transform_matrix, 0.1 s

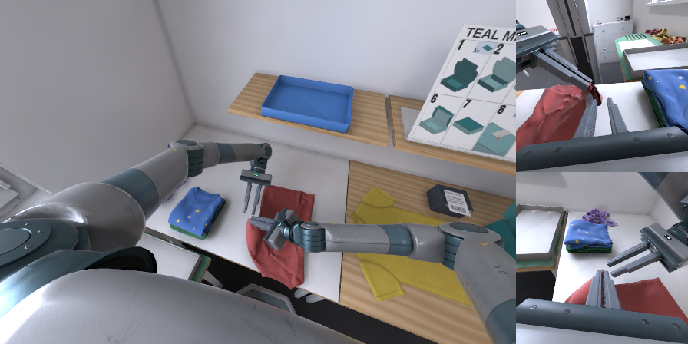R 404 128 904, 22 75 -62, 96 -28 0, 4. L 449 167 874, -86 -6 -51, -8 100 1, 24. Base. Head 18 52. Camera 128 23 1594, 58 19 -79, 31 -95 0
right matrix: 0.174 0.959 0.223 0.404 0.594 -0.283 0.753 0.128 0.785 0.002 -0.619 0.904; gripper: 0.004
left matrix: -0.507 -0.078 -0.858 0.449 -0.046 0.997 -0.064 0.167 0.861 0.007 -0.509 0.874; gripper: 0.024
base: 0.000 0.000 0.000
head: 0.315 0.909

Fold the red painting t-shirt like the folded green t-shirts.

right matrix: 0.174 0.959 0.223 0.404 0.594 -0.283 0.753 0.128 0.786 0.002 -0.619 0.904; gripper: 0.006
left matrix: -0.489 -0.062 -0.870 0.446 -0.031 0.998 -0.054 0.164 0.872 0.001 -0.490 0.876
